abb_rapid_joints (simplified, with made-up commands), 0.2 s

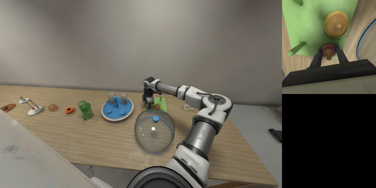R joints 23 98 -101 96 -83 78 -62, 730 213 23, 0 0 -100, -73 -68 0, 43. Torso joints 613. Base. Head 26 41. Camera 246 37 593, 68 33 -65, 44 -90 0
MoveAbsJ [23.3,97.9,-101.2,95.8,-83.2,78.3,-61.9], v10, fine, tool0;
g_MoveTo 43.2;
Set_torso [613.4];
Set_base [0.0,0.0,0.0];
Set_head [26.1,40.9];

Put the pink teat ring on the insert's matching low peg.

g_MoveTo 38.6;
